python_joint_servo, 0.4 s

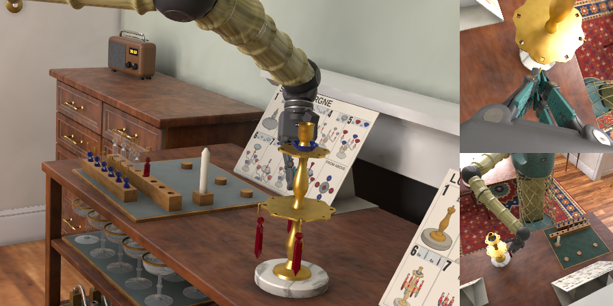R joints 94 45 62 79 86 88 154, 801 -456 180, -21 -37 -91, -87 49 1, 2. Torso joints 847. Base. Camera -111 -1728 657, 49 83 -26, 87 -49 7
arm.servo_j([1.633, 0.793, 1.076, 1.387, 1.504, 1.531, 2.685])
arm.gripper.move(0.002)
torso.move(0.847)
base.move(0.000, 0.000, 0.000)

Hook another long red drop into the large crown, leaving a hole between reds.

arm.servo_j([1.637, 0.821, 1.067, 1.405, 1.495, 1.524, 2.678])
arm.gripper.move(0.000)
base.move(0.000, 0.000, -0.001)
